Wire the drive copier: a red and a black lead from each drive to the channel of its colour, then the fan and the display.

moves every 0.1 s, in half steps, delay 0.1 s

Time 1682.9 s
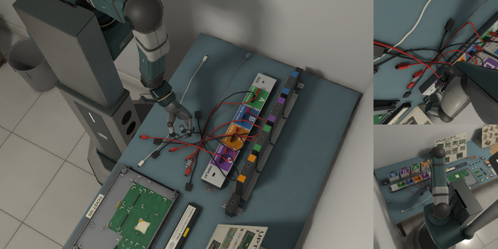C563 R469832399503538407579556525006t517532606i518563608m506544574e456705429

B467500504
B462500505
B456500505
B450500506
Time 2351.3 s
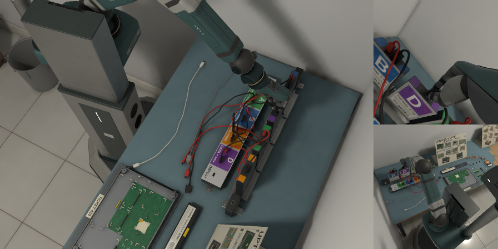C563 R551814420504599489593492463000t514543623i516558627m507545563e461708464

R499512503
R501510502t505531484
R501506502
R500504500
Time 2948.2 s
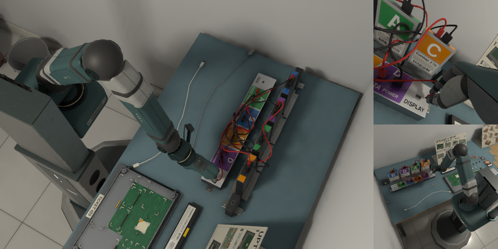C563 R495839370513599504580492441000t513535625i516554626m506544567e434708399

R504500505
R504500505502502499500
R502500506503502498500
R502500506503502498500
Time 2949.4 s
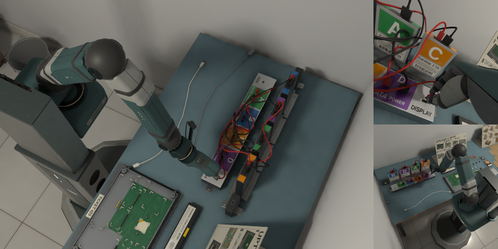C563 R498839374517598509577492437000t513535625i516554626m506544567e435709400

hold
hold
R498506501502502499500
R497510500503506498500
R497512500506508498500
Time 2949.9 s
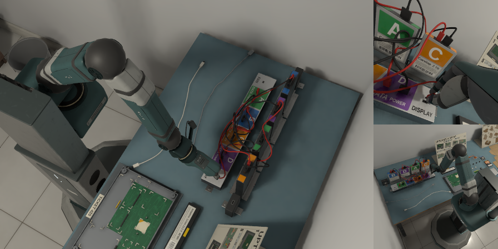C563 R497840374518598509576492436000t513535625i516554626m506544567e435709399

R499508498506508498500
R500504500
hold
hold
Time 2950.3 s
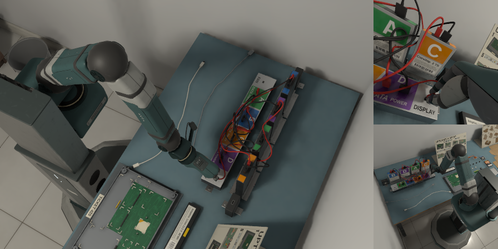C563 R497841374520597512573493432000t513535625i516554626m506544567e436710399

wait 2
R498502501
hold
R500502500
hold
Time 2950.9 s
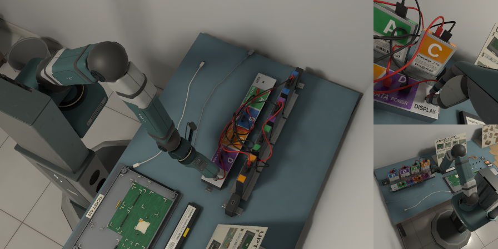C563 R497842374520597512573493432000t513535625i516554626m506544567e436710399

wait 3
R501502502
R501504502
R500504500
hold
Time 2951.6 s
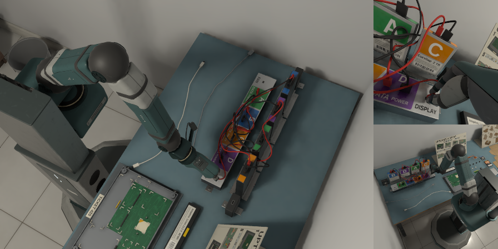C563 R497842374520597512573493432000t513535625i516554626m506544567e437711399

hold
hold
R500504500
R500506500
hold
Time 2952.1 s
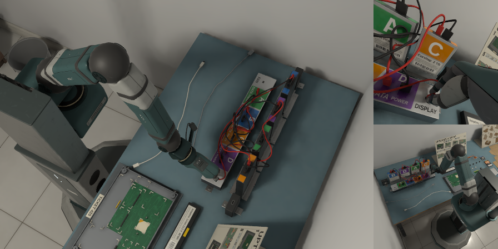C563 R497843374520597512573493432000t513535625i516554626m506544567e437711398

Rt502509497i501490497
Rt502510497i502489497m500500499
Rt502511496i502488496m500500498
Rt502513496i502487495m500500497
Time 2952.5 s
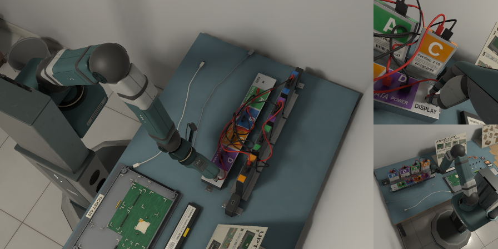C563 R497843374520597512573493432000t513535625i516553626m506544566e437711398

R500504503t502514496i502486495
R501506502t503514496m500501498
hold
R498506501
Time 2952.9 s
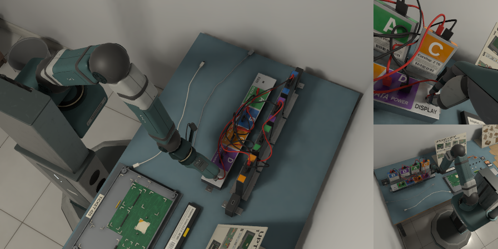C563 R498843374520597512573493432000t513535625i516552626m506545563e437712398

hold
hold
R500500500
R500494500
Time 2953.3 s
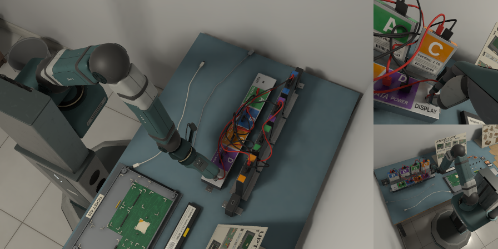C563 R497843374520597512573493432000t514535625i516552626m506545563e437711398

R498494501
R497494502t502512497i502490497
R498498501t502509498i501493498m500499501
R500502500m500499502
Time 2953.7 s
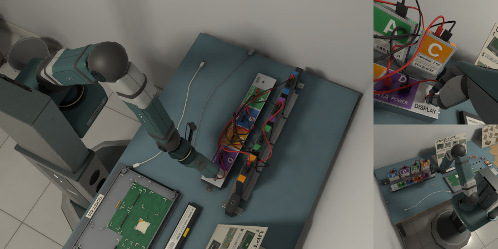C563 R497842374520597512573493432000t513534625i517552626m506545563e436710399

hold
Rm500500502
hold
hold
hold
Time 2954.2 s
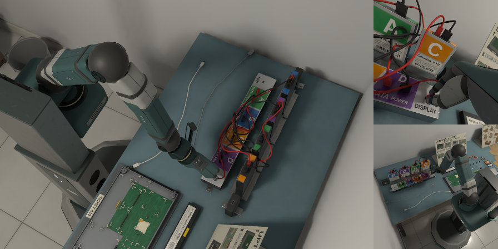C563 R497842374520597512573493432000t513534625i516552626m506545566e436711399

R500502500
R500504500
R500504500
hold
hold
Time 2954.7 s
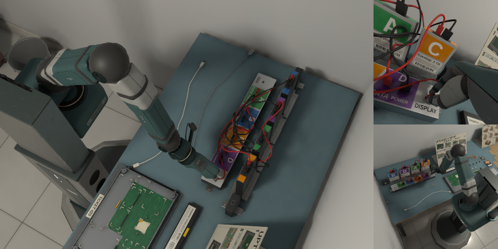C563 R497842374520597512573493432000t513534625i516552626m506545566e437711398

R500504503
R498506501
Rm500499501
Rt502511497i501491497
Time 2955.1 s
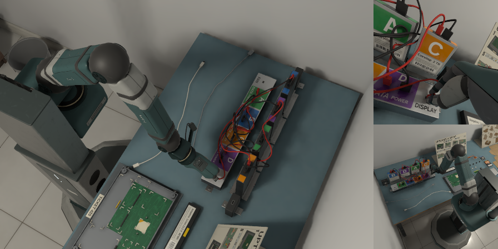C563 R497843374520597511573493432000t513535625i516552626m506544566e437711398

Rt503512497i502490497m500500499
Rt503513496i502489496m500501498
Rt503514496i502487496
R501506502t503515495i502487495m500501498
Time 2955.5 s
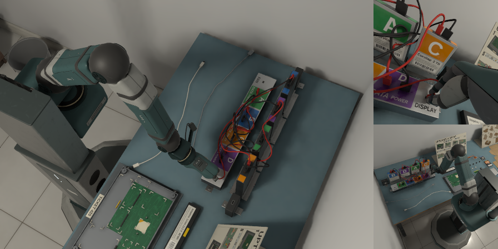C563 R497843374520597511573493432000t513534625i517552626m506545565e437711398

Rt503516495i502487495
Rm500500498
hold
hold
R501506502498496501500
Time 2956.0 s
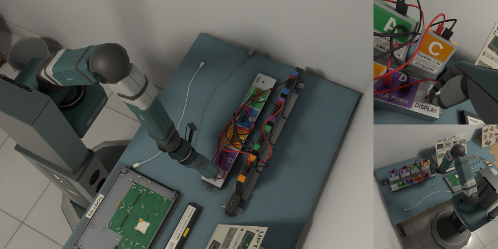C563 R497843374520597512573493432000t513535625i516552626m506545563e437711398

R501506502497494502500
R502504503497494502500
R501504504497496502500
R498506501502502499500
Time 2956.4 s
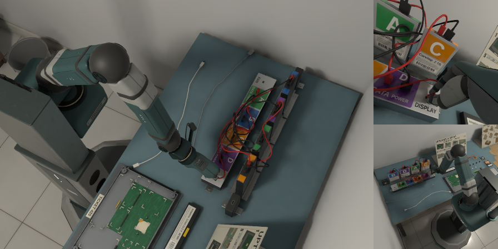C563 R497843374518598510575492435000t513535625i516552626m506545563e437711399

R496506498506508498500
R496506498508510497500
R499506498508510497500
R500504500502504499500
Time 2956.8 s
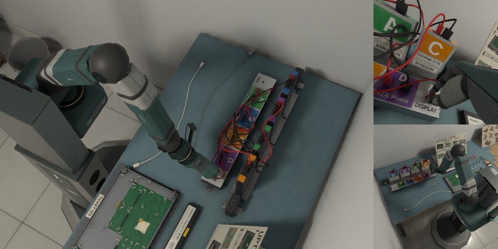C563 R497843374521597513572493431000t513535625i516552626m506545563e437711398

R501504502497496502500
R502504503497494502500
R501504502
R500504500498498501500
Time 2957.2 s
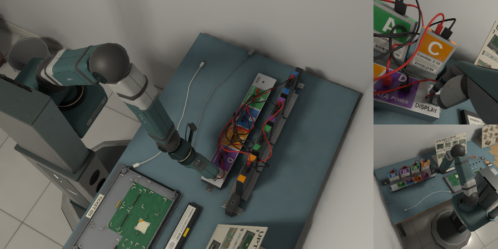C563 R497843374520597512573493432000t513535625i516552626m506545563e437711398

hold
hold
R501498502
R500494500
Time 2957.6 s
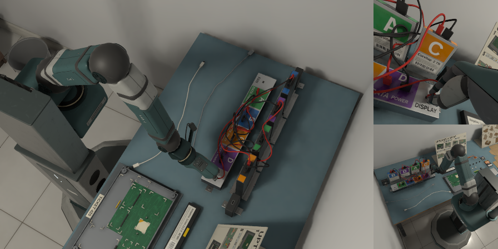C563 R497843374520597512573493432000t513535625i516552626m506545563e437711398

R498494501t502514496i502487495
R497494502t502511497i501491497
Rt502510498i501492498m500500502
R500502500m500499503
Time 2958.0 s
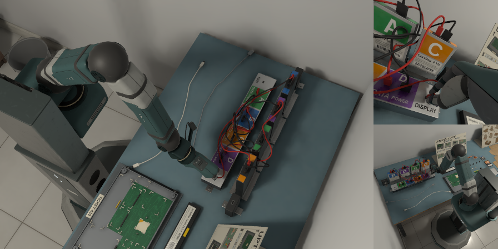C563 R497842374520597512573493432000t513535625i516553626m506545563e436710399

hold
Ri501491497
Rt502512497
Rt503513496i502489496
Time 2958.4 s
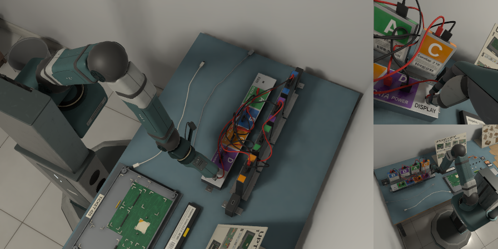C563 R497842374520597512573493432000t513534626i517552626m506544565e436710399

Rt503515496i502488496m500501499
Rt503516495i503487495m500501498
R498504501t503518495i503486495
R498506501i502486495m500500498
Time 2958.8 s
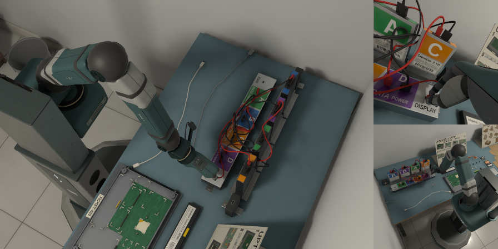C563 R497842374520597512573493432000t514534626i518551626m506545564e436711399

R501506502t502516495i499488495
Rt502512497i498492497
Rt503515496i500490496m500500501
Rt504517496i502490496m500500501
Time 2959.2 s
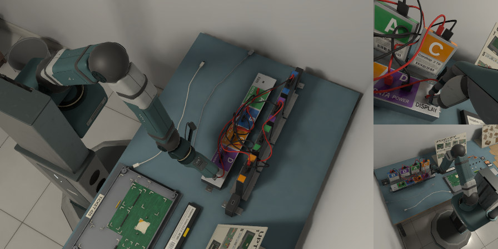C563 R497842374520597512573493432000t512533626i517550625m506545563e437711399

Rt504518495i502489496
Rt504519494i502488495m500500499
Rt504520495i501487495
R500504500
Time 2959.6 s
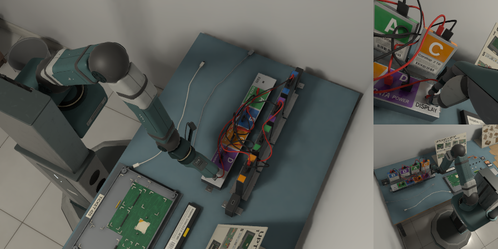C563 R497842374520597512573493432000t512534626i519551626m506545563e437711399

R500506500
hold
hold
R500506500498498501500
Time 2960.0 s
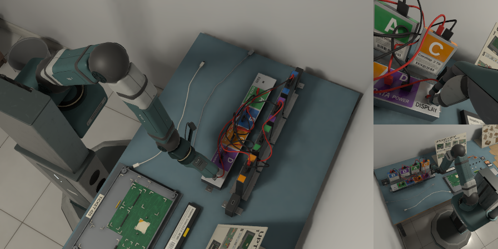C563 R497843374520597512573493432000t511534626i517550625m506545563e437711399

R501504502497494502500
R501504502495494504500
R501506502497496502500
R498506501502502499500
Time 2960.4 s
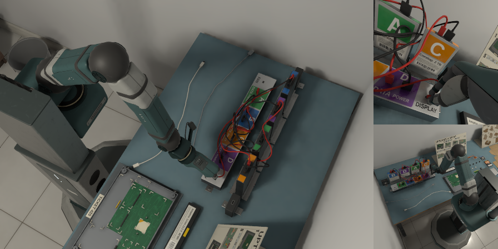C563 R497842374518598510576492435000t511534626i517550625m506545563e437711399

R496504498506508498500
R495506496508510497500
R498504497508510497500
R500504500502504499500
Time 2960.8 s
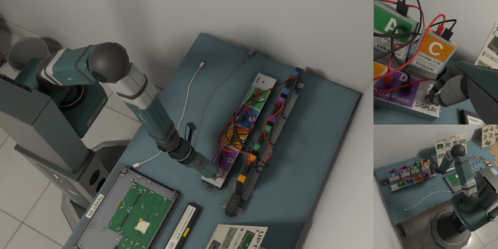C563 R497843374521597513572493431000t511534626i517550625m506545563e437711398

R503504500497496502500
R501502502497494502500
hold
R498504501498498501500
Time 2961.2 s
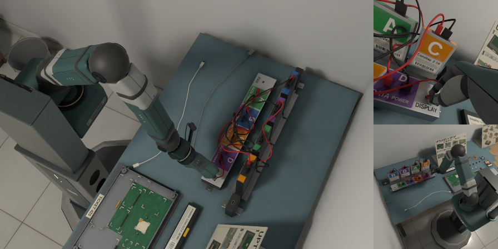C563 R497843374520597512573493432000t511534626i517550625m506545563e437711398

hold
hold
R500498500
R500494500
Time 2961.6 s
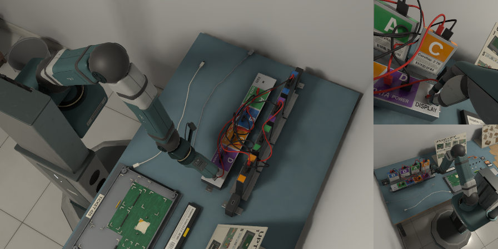C563 R497843374520597512573493432000t511534626i517550625m506545563e437711398

R501492502t505517495i502488495
Rt504514496i501491497
R501500502t504513496i501492497m500500502
hold
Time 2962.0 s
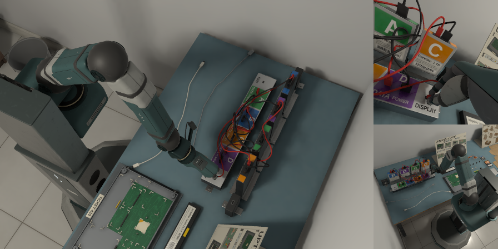C563 R497841374520597512573493432000t511535626i517552626m506545563e436710399

Rm500499503
hold
hold
R501502502
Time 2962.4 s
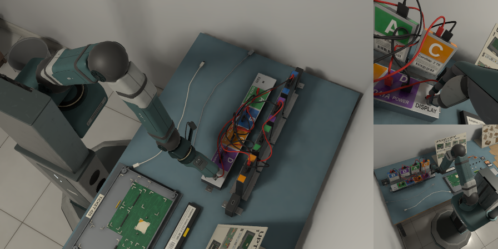C563 R497842374520597512573493433000t511533626i517550625m506544566e436710399

hold
R500504500
R500504500
R500504500
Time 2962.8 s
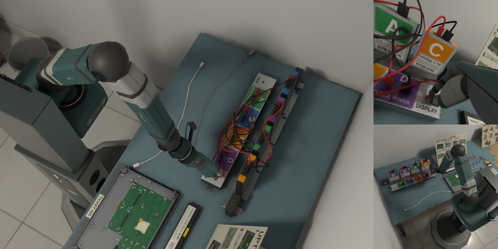C563 R497842374520597512573493433000t511533626i517550625m506544566e437711399

hold
Rm500500501
Rt504515496i501491497
Rt505517496i502489496m500501499
R500504500t505518495m500501498
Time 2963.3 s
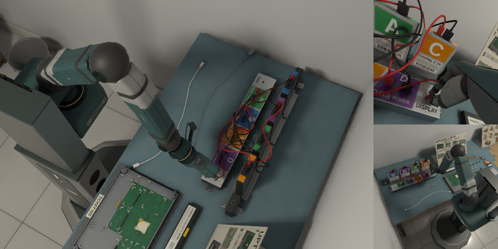C563 R497842374520597512573493433000t511533626i517550625m506544567e437711399

R500506500t504519495i502487495m500500497
Rm500500498
hold
Rm500501499
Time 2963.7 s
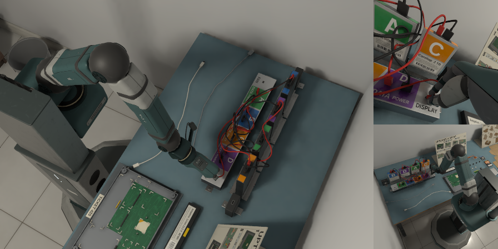C563 R497843374520597512573493433000t511534626i517550625m506545564e437711399

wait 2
R501506502498496501500
R501504502497494502500
R502504503495494504500
R501506504
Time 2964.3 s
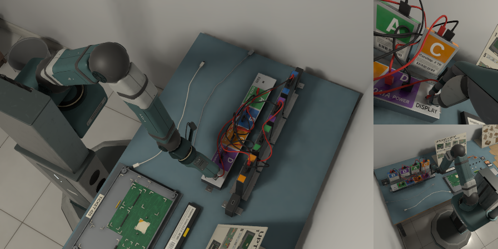C563 R497842374519598511575493434000t511534626i517550625m506545563e437711399

R498506501502502499500
R496506498505508496500
R496506498508510497500
R498504497508510497500
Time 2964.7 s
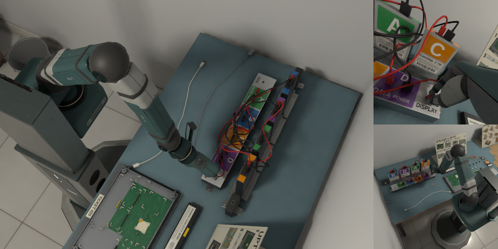C563 R497843374520597512573493432000t511534626i517550625m506545563e437711399

R500504500502504499500
R501504502497496502500
R502504503497494502500
R501504502
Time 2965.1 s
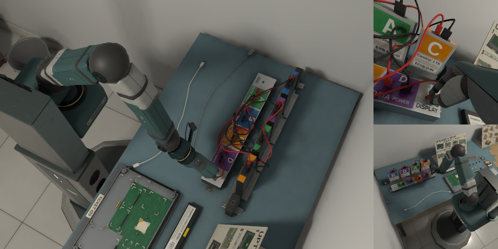C563 R497843374520597512573493432000t511534626i517550625m506545563e437711399

R500504500498498501500
hold
hold
R498498501
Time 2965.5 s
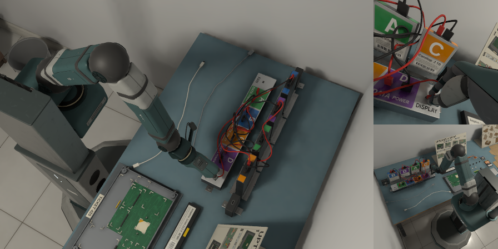C563 R497843374520597512574493433000t511534626i517550625m506545563e437711399

R498494501
R499494498t505518495i502488495
R498496497500502500500t505514496i502491497
Ri501493498m500499501
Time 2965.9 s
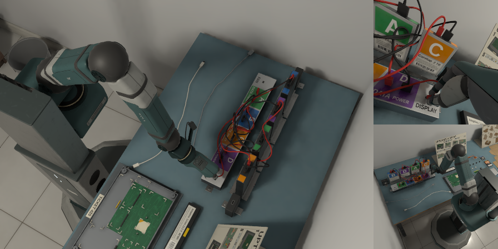C563 R497842374520597512573493432000t511534626i517550625m506545563e436710399

R500502497t504514497i501493498m500499502
Rt504514497m500499503
R500500500
hold
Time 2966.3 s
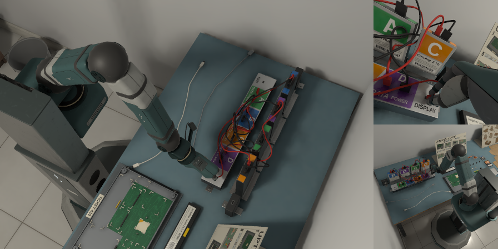C563 R497842374520597512573493432000t512534626i517551626m506544566e436711399

hold
R500502500
hold
R500504500
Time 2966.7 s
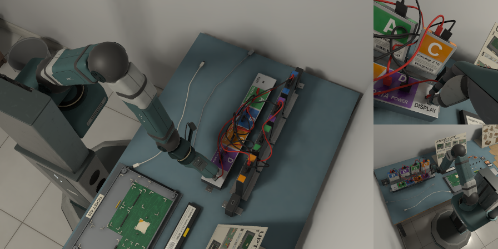C563 R497842374520597512573493432000t512534626i517552626m506544566e436711398

R500504500
hold
hold
hold
R500504500
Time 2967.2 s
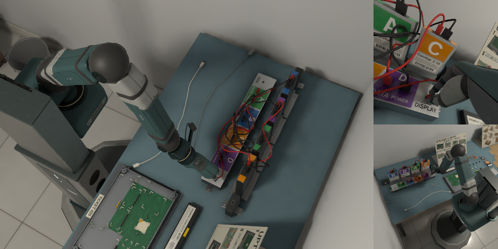C563 R497843374520597512573493432000t512534626i517552626m506544566e437711398

R500506500
hold
Rt504514496i502490496
Rt504515496i502488496
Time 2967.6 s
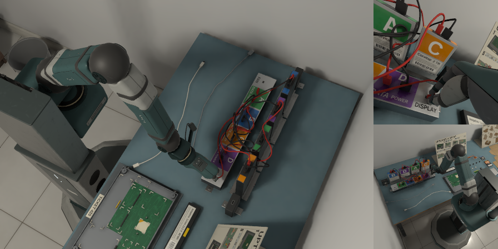C563 R497843374520597512573493432000t512535626i517552626m506544566e437711398

Rt504516495i502487495m500500498
Rt504517495i502486495
R500506500t504518495i503484494m500500497
Rm500501498
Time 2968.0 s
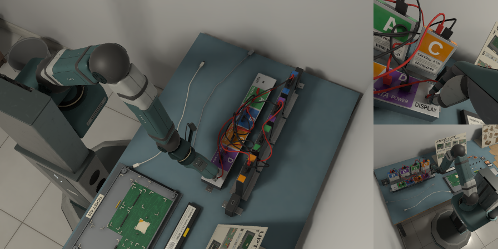C563 R497843374520597512573493432000t512535626i517551626m506544564e437712398

R498506501
R500506503
hold
hold
